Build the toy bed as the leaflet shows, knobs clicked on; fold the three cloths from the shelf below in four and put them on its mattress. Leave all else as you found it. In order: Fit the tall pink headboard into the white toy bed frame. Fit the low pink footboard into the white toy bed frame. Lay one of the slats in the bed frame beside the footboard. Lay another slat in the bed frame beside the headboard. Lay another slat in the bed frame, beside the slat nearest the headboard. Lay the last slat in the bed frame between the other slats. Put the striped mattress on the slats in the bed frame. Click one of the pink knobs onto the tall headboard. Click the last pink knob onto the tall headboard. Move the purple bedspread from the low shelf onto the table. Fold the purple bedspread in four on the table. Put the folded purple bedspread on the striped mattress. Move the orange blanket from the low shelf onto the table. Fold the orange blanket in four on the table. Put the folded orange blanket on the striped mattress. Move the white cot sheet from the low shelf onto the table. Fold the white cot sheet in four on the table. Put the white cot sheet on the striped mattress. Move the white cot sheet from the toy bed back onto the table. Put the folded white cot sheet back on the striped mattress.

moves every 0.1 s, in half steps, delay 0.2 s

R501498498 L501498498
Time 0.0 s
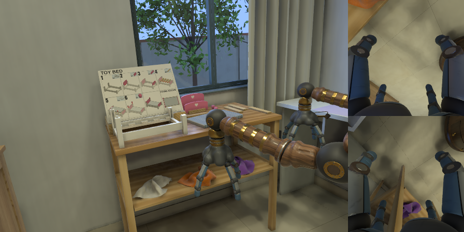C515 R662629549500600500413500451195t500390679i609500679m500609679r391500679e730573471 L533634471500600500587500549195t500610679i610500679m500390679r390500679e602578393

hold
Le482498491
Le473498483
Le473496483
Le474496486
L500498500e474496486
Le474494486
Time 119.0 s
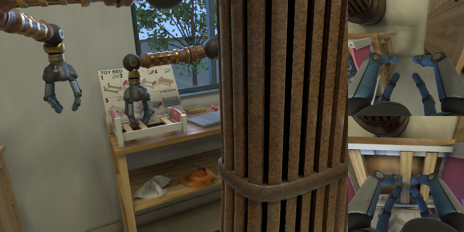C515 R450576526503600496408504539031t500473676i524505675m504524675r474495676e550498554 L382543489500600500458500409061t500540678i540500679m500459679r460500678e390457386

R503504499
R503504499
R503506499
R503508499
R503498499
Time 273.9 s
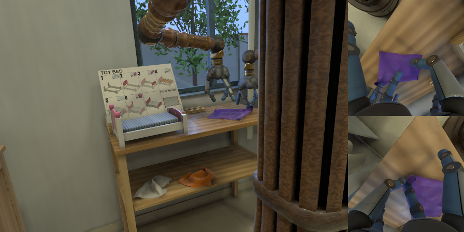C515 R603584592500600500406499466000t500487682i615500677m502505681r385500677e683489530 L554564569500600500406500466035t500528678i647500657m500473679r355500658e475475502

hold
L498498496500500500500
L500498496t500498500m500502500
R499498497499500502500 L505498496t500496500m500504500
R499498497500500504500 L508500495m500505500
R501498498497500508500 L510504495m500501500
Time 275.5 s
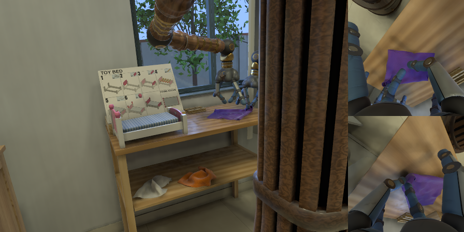C515 R603584592477597492409476467000t500487682i615500677m502505681r385500677e689495523 L566568567500600500406500466010t500517675i640500662m500487674r361500663e484479504

hold
R498498496500500500500
L499498497
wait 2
L502502497
L505508496
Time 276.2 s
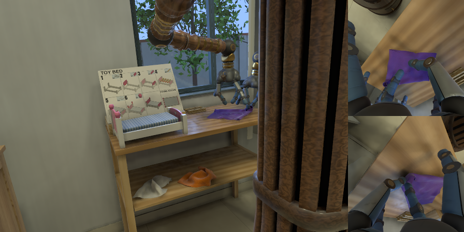C515 R603584592475597491409474467000t500487682i615500677m502505681r385500677e689496522 L567568567500600500406500466024t500522679i646500657m500478679r354500657e485478505

L510512495
L513516494
L517522492
L520524491
L520526494
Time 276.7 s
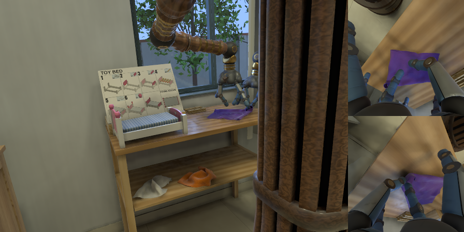C515 R603584592475597491409474467000t500487682i615500677m502505681r385500677e689496522 L569571566500600500406500466024t500522679i646500657m500478679r354500657e487480505

L520528494
L516530494
L508530495e520514499
L503526495e515512498
L500522496e513512499
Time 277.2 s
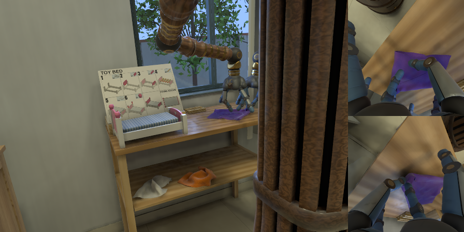C515 R603584592475597491409474467000t500487682i615500677m502505681r385500677e689496522 L575579565500600500406500466024t500522679i646500657m500478679r354500657e493485504

L499518497
L499512497
hold
hold
hold
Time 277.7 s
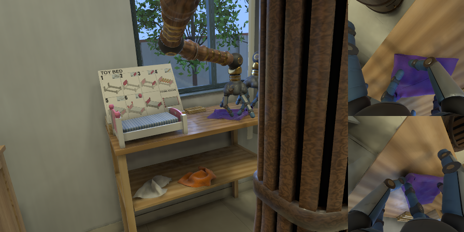C515 R603584592475597491409474467000t500487682i615500677m502505681r385500677e689496522 L575585565500600500406500466024t500522679i646500657m500478679r354500657e495487504

L498498499
hold
L499502497
L499504497
L499504497
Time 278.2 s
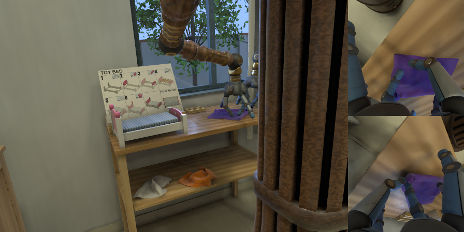C515 R603584592475597491409474467000t500487682i615500677m502505681r385500677e689496522 L575586565500600500406500466024t500522679i646500657m500478679r354500657e495487504

L499504497
L498504496
L498504496
L498506499
L499506497
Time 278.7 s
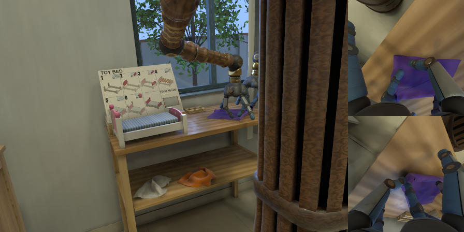C515 R603584592475597491409474467000t500487682i615500677m502505681r385500677e689496522 L575588565500600500406500466024t500522679i646500657m500478679r354500657e495488504

L499504497
L499506497
L498508496
L498498496
hold
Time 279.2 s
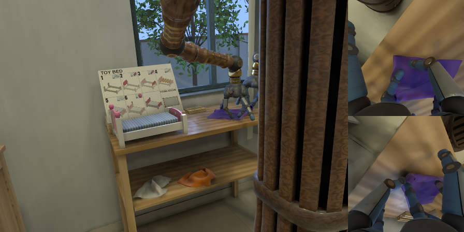C515 R603584592475597491409474467000t500487682i615500677m502505681r385500677e689496522 L575589565500600500406500466023t500521679i646500657m500479678r354500657e496489504

Lm500499501
hold
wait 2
Lt500496500m500503501
L499500497t500495500m500504500
Lt500495500m500505500
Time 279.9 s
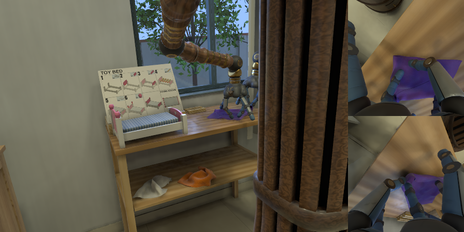C515 R603584592475597491409474467000t500487682i615500677m502505681r385500677e689496522 L575589565500600500406500466023t500522679i646500657m500479679r354500657e495489503

Lt500495500m500505500
Lt500495500m500505500
Lt500495500m500505500
Lt500495500m500505500
Lt500495500m500505500
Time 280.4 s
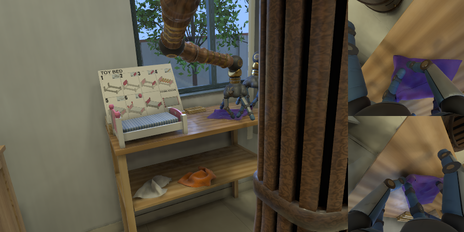C515 R603584592475597491409474467000t500487682i615500677m502505681r385500677e689496522 L575589565500600500406500466009t500514679i646500657m500486679r354500657e496489503

Lt500494500m500505500
Lt500494500m500506502
L498500496t500493500m500506501
L498500496t500493499m500508499
Lt500485491i497500503m500518490r504500504
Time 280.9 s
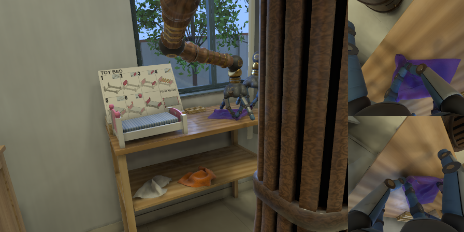C515 R603584592475597491409474467000t500487682i615500677m502505681r385500677e689496522 L575588565500600500406500466000t500507680i646500657m500493680r354500657e496489504

Lt500476486i494500505m500530482r507500506
L499502497t500471483i492500506m500536476r508500506
L499500497t500471483i492500506r508500506
Li492500506r508500506
Li492500505r508500505
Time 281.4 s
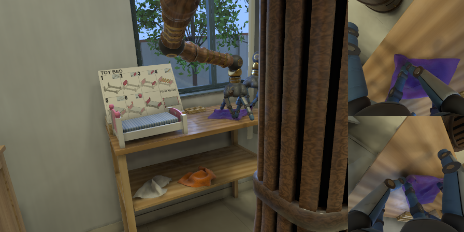C515 R603584592475597491409474467000t500487682i615500677m502505681r385500677e689496522 L575588565500600500406500466000t500509683i640500662m500496681r361500663e496489504

Li492500505r508500505
Li492500505r508500505
Li493500504r508500505
Li493500504r509500505
Li493500504r507500504
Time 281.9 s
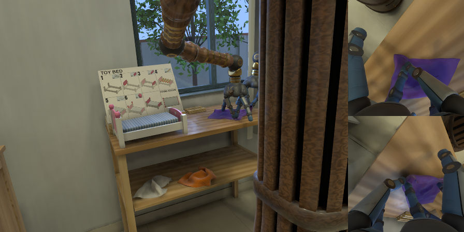C515 R603584592475597491409474467000t500487682i615500677m502505681r385500677e689496522 L575588565500600500406500466000t500509683i629500669m500496681r371500670e496489504

Lr505500502
Li494500503r504500501
hold
hold
hold
